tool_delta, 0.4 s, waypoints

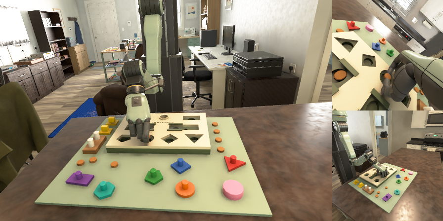R -98 385 612, 1 100 -3, 9 -3 -100, 8, tips 22 36 128, 24 73 131, 8 52 81, -13 50 72. Base. Camera 426, -3 41 91, 100 7 0

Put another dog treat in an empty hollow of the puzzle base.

R500502500500499499498t500500500i500498499m500500501r500500500 B500500500
